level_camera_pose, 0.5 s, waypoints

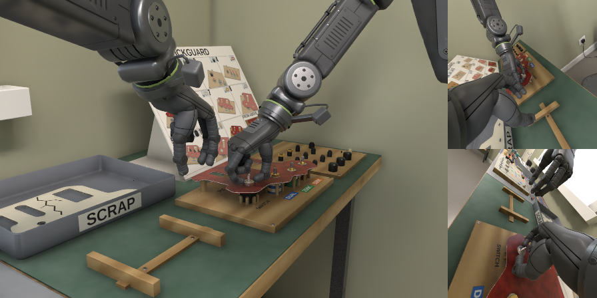R 43 243 655, -6 100 -4, -87 -7 -48, 10, tips 14 23 90, 15 55 91, 5 36 60, -8 34 54, -18 33 49. L -39 165 532, 0 100 0, -52 0 -85, 40, tips 13 -13 104, 20 -66 105, 6 -65 105, -8 -34 56, -18 -33 50. Base. Camera 273, 0 26 96, 100 -1 0
R511561414494600496413493452010t500500500i500500500m500500500r500500500l500500500 L490541383500600500448500415040t500500500i500500500m500500500r500500500l500500500 B500500500

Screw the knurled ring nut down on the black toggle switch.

R511561414494600496415493448013t500498501i499503501m500500502r499500502 L490541383500600500447500415039i500501500m500499500r499500499
